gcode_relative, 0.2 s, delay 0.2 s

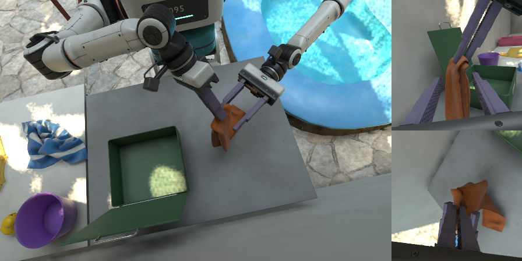R 511 60 251, 43 39 -82, -70 -43 -57, 4. L 514 82 212, 57 -81 -9, -82 -57 -1, 61. Base. Camera 711 1 748, -32 -2 -95, 18 98 -8

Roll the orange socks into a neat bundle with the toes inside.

T1 G91 G1 X0.0 Y0.0 Z0.0 A0.0 B0.0 C0.0 S0.0
T2 G91 G1 X0.0 Y0.0 Z0.0 A0.0 B0.0 C0.0 S20.5
